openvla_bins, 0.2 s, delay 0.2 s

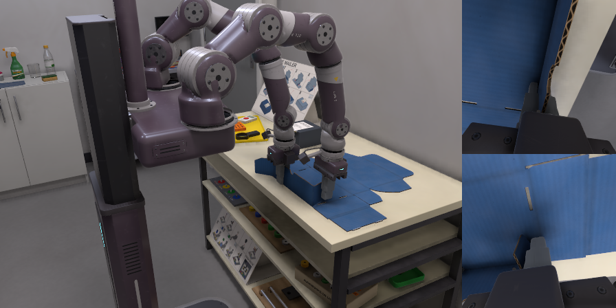R 289 122 1220, 0 91 42, 42 39 -82, 0. L 171 84 1354, 2 89 46, -91 20 -36, 7. Base. Camera 635, -4 -92 -39

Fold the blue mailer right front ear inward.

114 126 134 138 125 132 0 128 128 128 128 128 128 0 128 128 128
